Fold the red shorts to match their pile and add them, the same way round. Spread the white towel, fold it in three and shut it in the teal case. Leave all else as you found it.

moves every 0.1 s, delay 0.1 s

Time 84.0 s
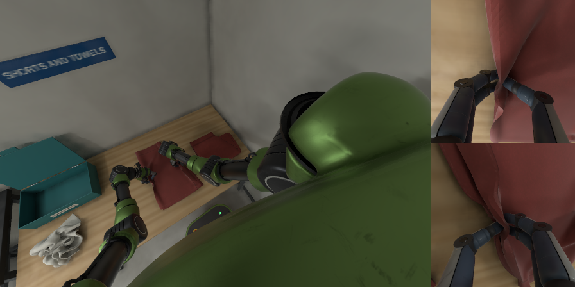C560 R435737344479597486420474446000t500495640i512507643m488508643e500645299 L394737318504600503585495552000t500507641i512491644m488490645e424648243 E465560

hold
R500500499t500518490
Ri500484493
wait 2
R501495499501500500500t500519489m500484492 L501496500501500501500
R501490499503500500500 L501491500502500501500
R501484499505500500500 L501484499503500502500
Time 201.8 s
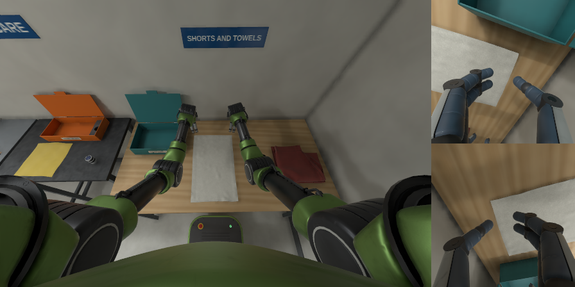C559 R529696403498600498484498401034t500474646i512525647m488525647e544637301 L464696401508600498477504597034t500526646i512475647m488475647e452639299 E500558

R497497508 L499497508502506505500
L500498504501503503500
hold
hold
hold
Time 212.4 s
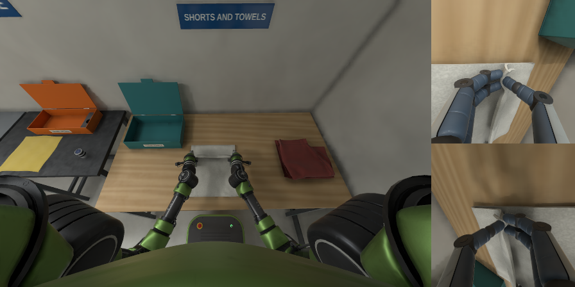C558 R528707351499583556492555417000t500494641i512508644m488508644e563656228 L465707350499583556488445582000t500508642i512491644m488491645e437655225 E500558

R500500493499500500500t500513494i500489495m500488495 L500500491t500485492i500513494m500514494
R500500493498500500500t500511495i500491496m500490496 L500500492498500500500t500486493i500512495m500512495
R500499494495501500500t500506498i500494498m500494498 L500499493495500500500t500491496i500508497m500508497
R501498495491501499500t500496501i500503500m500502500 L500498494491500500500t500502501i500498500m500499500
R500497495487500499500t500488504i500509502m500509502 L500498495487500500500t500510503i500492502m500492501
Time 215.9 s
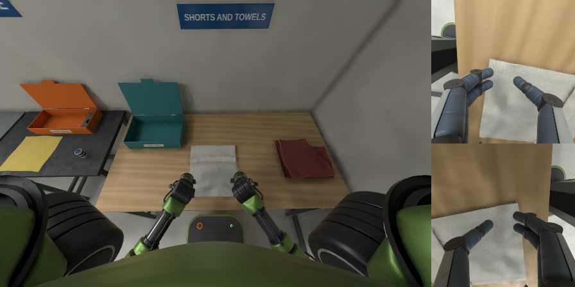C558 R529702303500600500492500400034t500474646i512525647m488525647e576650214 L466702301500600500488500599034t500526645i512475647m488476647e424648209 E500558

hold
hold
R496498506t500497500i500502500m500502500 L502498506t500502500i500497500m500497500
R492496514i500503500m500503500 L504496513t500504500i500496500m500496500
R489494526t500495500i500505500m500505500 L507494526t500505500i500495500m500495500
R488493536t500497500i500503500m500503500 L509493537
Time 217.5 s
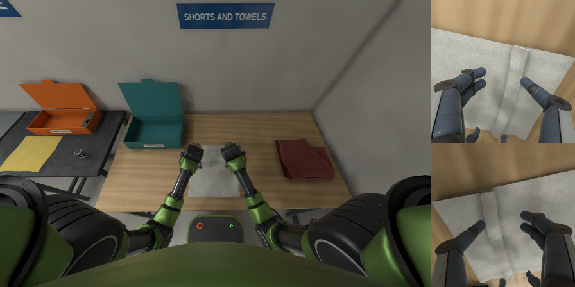C558 R519701345500600499492499400060t500461646i512538647m488538647e553658249 L474701344500600500488500599059t500539646i512463647m488463647e446658246 E500558

R500516511 L500516511
R500514503 L500514503
R500510494 L500510494
R500506488 L500506487
R500503482 L500503482
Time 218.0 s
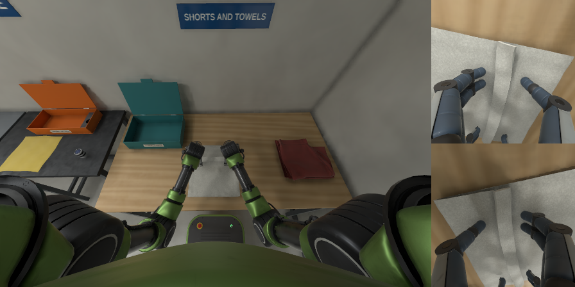C558 R519707350500600500492500400060t500461646i512538647m488538647e551657253 L474707349500600500488500599059t500539645i512463647m488463647e447658250 E500558

R501501479 L500501480
R501500478 L501500478
R501500477 L501500477
R500499477 L501499476
R501499475t500501500i500499500m500499500 L500499475t500499500i500501500m500501500
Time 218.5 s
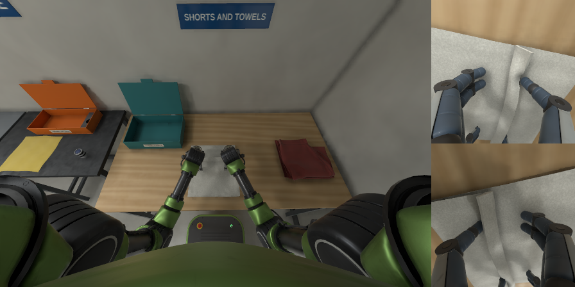C558 R519708343500600500492500400060t500461646i512538647m488538647e554658247 L474708341500600501488500599059t500539645i512463647m488463647e445658243 E500558

R501498474 L500499474
R501498473t500504500i500497500m500497500 L500498474t500497500i500503500m500503500
R500498472t500506499i500495499m500495499 L501498472t500494499i500505499m500505499
R501498471t500503500i500497500m500496500 L500498471t500497500i500503500m500503500
R503498469t500506499i500495499m500495499 L498497469t500494499i500504499m500504499
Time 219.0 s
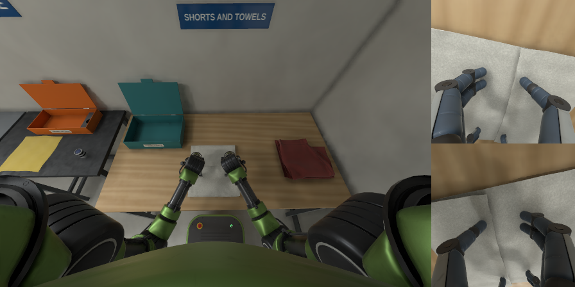C558 R519707333500600500492500400054t500464646i512535647m488535647e558658239 L474708331500600501488499599054t500536645i512465647m488465647e441657235 E500558

R506496466t500513497i500490498m500489498 L495496466t500487498i500510499m500510499
R510495463t500502500i500499500m500498500 L491495462t500499500i500501500m500501500
R514494460t500509498i500493499m500492499 L488495460t500491498i500508499m500508499
R516495459t500498502i500499501m500500501 L486495459t500501502i500501501m500501501
R516495460t500505500i500496500m500496500 L485496459t500495500i500504500m500504500
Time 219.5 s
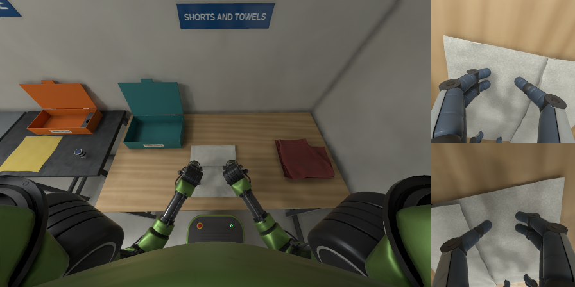C558 R522706319500600500492500400039t500472644i512529646m488528646e566656228 L472706318500600501488499599040t500528644i512471646m488471646e434655224 E500558

R515497463t500499501i500499501m500499501 L487497462t500501502i500501501m500501501
R513499467t500505499i500496500m500495499 L489499466t500494498i500505499m500505499
R510501474t500499500i500499500m500500501 L492501474t500486495i500511497m500511497
R507502481m500501500 L494502480t500501500i500500501m500500501
R504502488t500497501 Lt500506502i500497501m500497501
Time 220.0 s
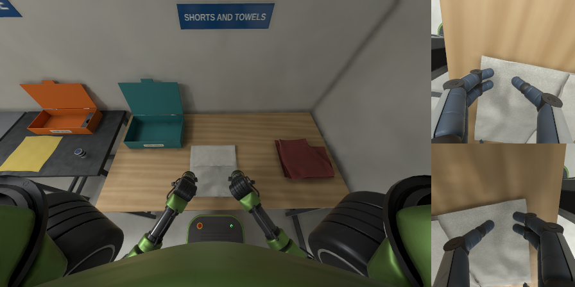C558 R528705305500600500492500400030t500477645i512524646m488523646e575651216 L467705304500600501488499599025t500520643i512478645m488478645e425650212 E500558

L498501494
hold
hold
hold
R500504500499500500500 L499505500499500500500
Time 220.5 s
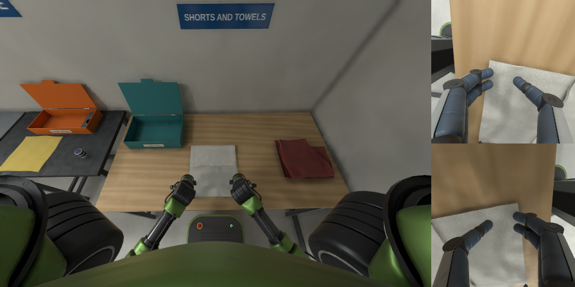C558 R529706302500600500492500400034t500474645i512525646m488525646e577650214 L466706301500600501488499599033t500526645i512475646m488475646e423648209 E500558

R501509500498500500500 L499509500498500500500
R501511500 L498511501
R501511500498500500500 L498510501498500500500
R501508500 L499508501
R501506500 L500506501
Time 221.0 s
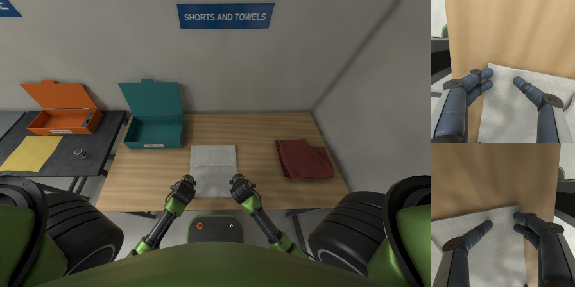C558 R529709302500600498492498400034t500474645i512525646m488525646e576650214 L465709301500600498488502599033t500526645i512475646m488475646e425649210 E500558

L500503500
hold
hold
R500501500t500503499i500499500m500498500 L500502501t500498500i500502500m500502500
R500501501t500512497i500492499m500491498 Lt500490497i500508498m500508498
R500501502t500522492i500484495m500483495 L500502502t500480492i500516495m500516495
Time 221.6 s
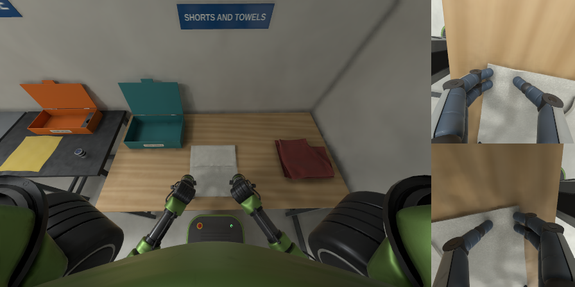C558 R529710302500600498492498400034t500474645i512525646m488525646e576651215 L465710301500600498488502599033t500525645i512475646m488475646e425649210 E500558

R500501503t500528487i500477492m500477492 L499502502t500472487i500523492m500522492
R500500503t500522489i500481493m500481493 L499501503t500478489i500519493m500519493
R500500503t500511496i500488497m500488497 L499500503t500488495i500512496m500512496
R501499503t500509497i500491498m500491498 L500499503t500491498i500510498m500509498
R501500503t500511496i500490497m500490497 L500499503t500489496i500511497m500510497
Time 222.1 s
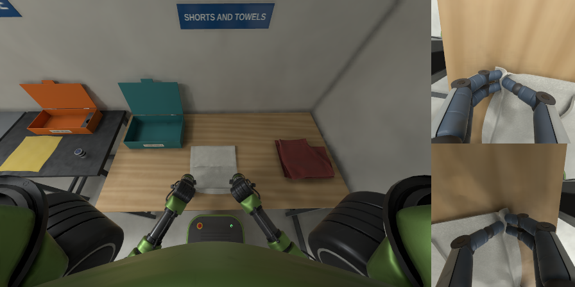C558 R529710303500600498492498400001t500493639i512511642m488510642e575651215 L465711302500600498488502599000t500506638i512490642m488490642e426649210 E500558

R500500503 Lm500511496
R500500503t500513494i500488495m500488495 L499500503t500487494i500513494m500513495
R500500503t500514494i500487495m500487495 L499500503
R501500503t500516492i500485494m500485494 L499500503t500485493i500515494m500514495
Rt500518491i500483493m500483493 L500500503t500483491i500517493m500516493
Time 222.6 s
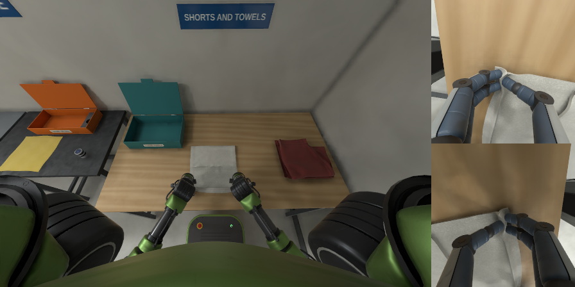C558 R529710304500600498492498400001t500493641i512511644m488510644e574651216 L465710303500600498488502599000t500506640i512490644m488490644e427650211 E500558

R501500502t500519490 L500500503
R500500502i500482492m500482492 Lt500482490i500518492m500517492
Rt500519489
hold
hold
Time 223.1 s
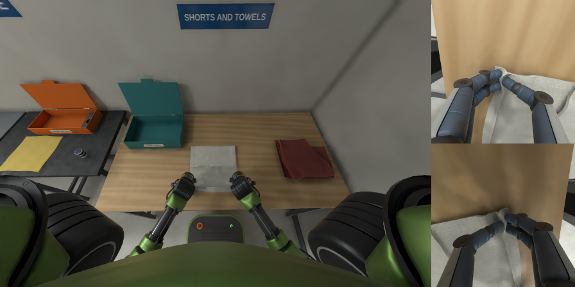C558 R529710305500600498492498400000t500493641i512510644m488510645e573652216 L465710304500600498488502599000t500506640i512490645m488491644e428650212 E500558

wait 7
R500497501499500500500 L500497501499500500500
R500493503498500500500 L500493503498500500500
R500488506497500500500 L500488506497500500500
R500484508497500500500t500520489 L500484508497500500500
R500481510496500500500 L499481511496500500500
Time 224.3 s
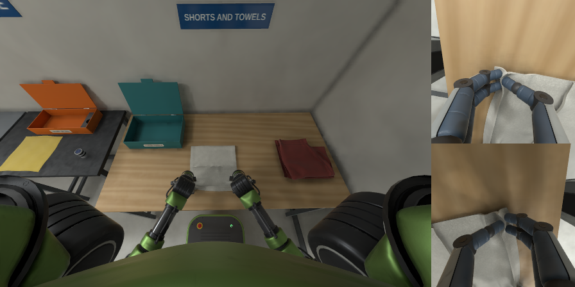C558 R529708306500600495492495400000t500493641i512510645m488510645e572652217 L465708305500600496488504599000t500506640i512490645m488491644e429651213 E500558

R500479513495500500500m500481491 L499479513495500500500
R500477518494500500500 L499477517494500500500
R500476522493500499500i500481491 L500476521493500500500
R500476526493500499500 L500477526493500500500
R499477529493500499500 L499477530493500500500
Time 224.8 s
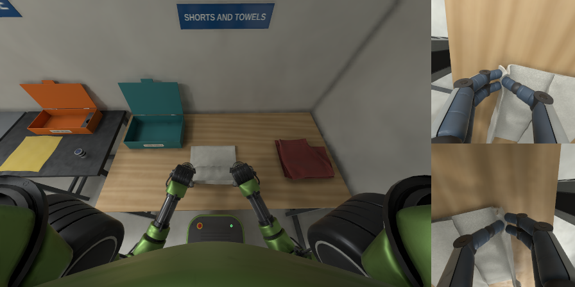C558 R529699313500599488491488401000t500493641i512510645m488510645e565655224 L465699312500599488488512599000t500506640i512490645m488491644e435654220 E500558

R499480532493500500500 L499479532492500500500
R499482534492500500500 L499481534492500500500
R499485536492500500500 L499485536493500500500
R500487537493500499500 L499488537493500500500
R499491538493500499500 L499491538493500500500
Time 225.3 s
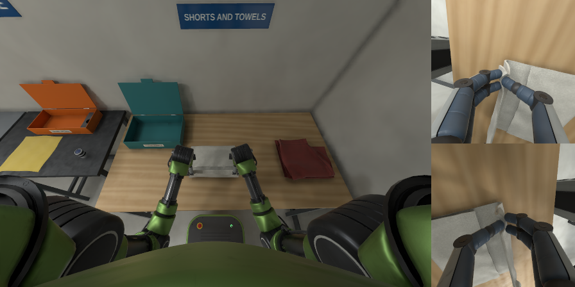C558 R529692326500597477491477403000t500493641i512511645m488510645e556658242 L465692325501597478488522597000t500506640i512490645m488491644e443658239 E500558

R500494538493500499500 L499494539493500500500
R499498539493500500500 L499498539493500500500
R500501538493500500500 L499501538493500500500
R499504537493500500500 L499504537493500500500
R500507536493500500500 L499507536493500500500
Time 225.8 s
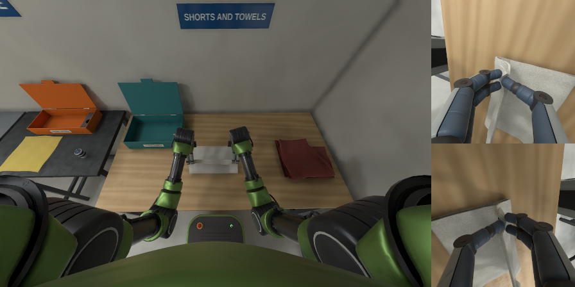C558 R528691341501594467491467406000t500493641i512511645m488511645e550656261 L464691340501595467488532594000t500506640i512490645m488491644e448657259 E500558

R499511534494500500500 L500511534493500500500i500519491
R500514532494500500500 L499514532494500500500
R500517529494500500500 L499516529494500500500
R500518526494500500500 L500518526494500500500t500482490
R499518522496500500500 L500518522
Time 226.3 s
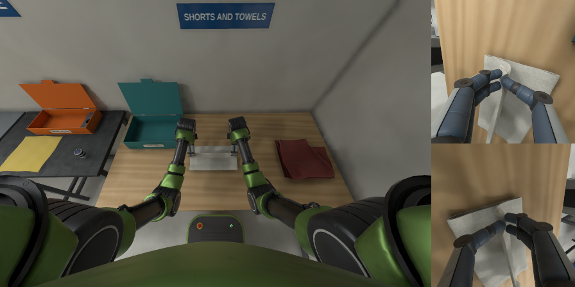C559 R528696354501591458491458410000t500494641i512511645m488511645e547651277 L464696353501591458488542590000t500506640i512490645m488491644e451652275 E500558

R500518518 L500518518497500500500m500518492
R500516514499500500500 L499516514
R500515510 L500515510500500500500
R500512507 L500513507
R500511505 L500511505
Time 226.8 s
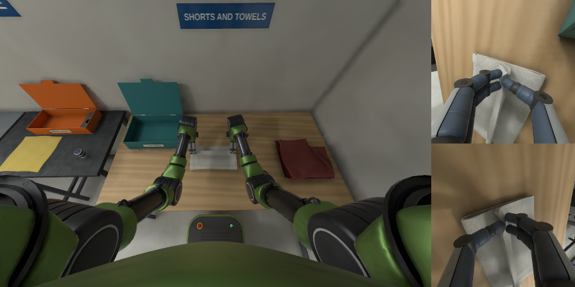C559 R528703361501589454491454411000t500494641i512511645m488511645e545647286 L464703360501589454488546588000t500506640i512490645m488491645e452648284 E500558

R500507503
L500503501
hold
hold
hold
hold
